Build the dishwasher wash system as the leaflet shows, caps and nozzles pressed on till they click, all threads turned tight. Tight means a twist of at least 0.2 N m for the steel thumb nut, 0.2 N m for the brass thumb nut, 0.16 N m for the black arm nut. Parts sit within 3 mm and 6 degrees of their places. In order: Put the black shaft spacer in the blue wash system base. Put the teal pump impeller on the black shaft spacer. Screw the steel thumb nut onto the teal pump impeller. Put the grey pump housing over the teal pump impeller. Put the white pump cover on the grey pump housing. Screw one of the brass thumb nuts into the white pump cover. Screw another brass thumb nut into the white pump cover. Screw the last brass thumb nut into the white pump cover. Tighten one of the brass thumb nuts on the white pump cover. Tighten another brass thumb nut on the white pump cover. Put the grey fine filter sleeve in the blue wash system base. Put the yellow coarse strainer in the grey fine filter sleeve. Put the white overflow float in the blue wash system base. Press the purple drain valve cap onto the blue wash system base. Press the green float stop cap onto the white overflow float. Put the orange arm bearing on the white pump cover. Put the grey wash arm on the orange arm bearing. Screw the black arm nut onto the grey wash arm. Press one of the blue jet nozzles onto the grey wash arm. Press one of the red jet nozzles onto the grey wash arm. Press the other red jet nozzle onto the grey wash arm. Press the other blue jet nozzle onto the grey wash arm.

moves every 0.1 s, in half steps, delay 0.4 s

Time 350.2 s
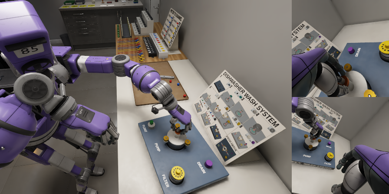C541 R465599315500600500599500489039t515520625i524574626m506574626r490540566e398582263 L537647356500600500408500538023t515476625i524438625m506438625r490458556e468600425

Lt500491498i500504499m500503499
Lt500497500i500501500m500501500
L501502501t500501500i500499500m500499500
Lt500501500i500499500
L500502500t500502500i500498500m500498500
Lt500502500i500497500m500497500
Lt500505500i500493500m500493500r500501501
Lt501508499i500489500m500488500r500501505
Lt501510499i500486500m500485500r500501505
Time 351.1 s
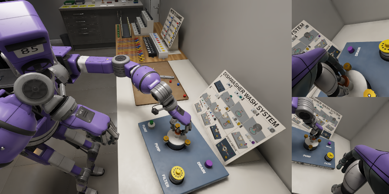C541 R465599315500600500599500489039t515520625i524574626m506574626r490540566e398582263 L537648356500600500408500538027t514478625i524436626m506436626r490457556e468601425

Lt501506499r500501505
Lt500502500r500501505
Lr500501504
Lr500501503
L500498500
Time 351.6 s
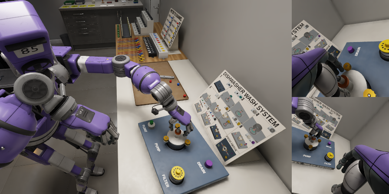C541 R465599315500600500599500489039t515520625i524574626m506574626r490540566e398582263 L537648356500600500408500538053t515488624i524421626m506420626r490458561e468601425

L500494500
L500474500
L499454504
L497440524500494500500
L494442551500484500500
